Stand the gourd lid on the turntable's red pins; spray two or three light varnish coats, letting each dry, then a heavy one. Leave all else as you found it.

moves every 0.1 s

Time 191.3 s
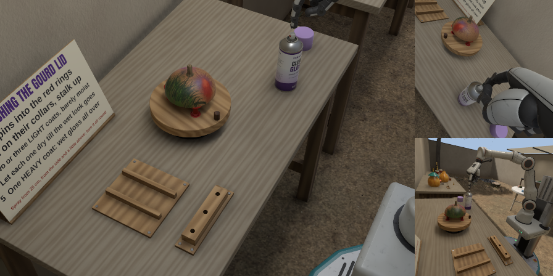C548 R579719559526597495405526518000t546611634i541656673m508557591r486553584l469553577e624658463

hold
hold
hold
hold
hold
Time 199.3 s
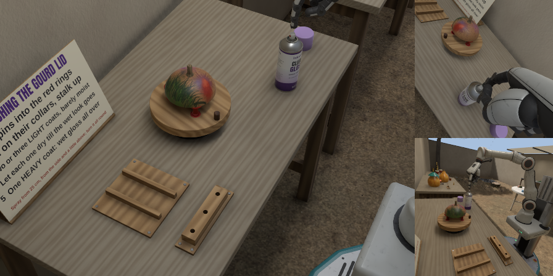C548 R579719559526597495405526518000t546611634i541656673m508557591r486553584l469553577e624658463

hold
hold
hold
hold
hold
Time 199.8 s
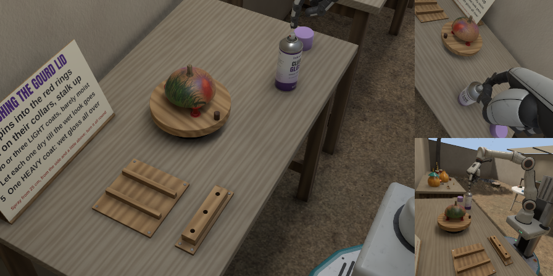C548 R579719559526597495405526518000t546611634i541656673m508557591r486553584l469553577e624658463

hold
hold
hold
hold
hold
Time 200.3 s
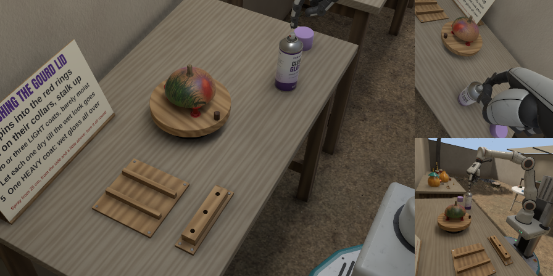C548 R579719559526597495405526518000t546611634i541656673m508557591r486553584l469553577e624658463

hold
hold
hold
hold
hold
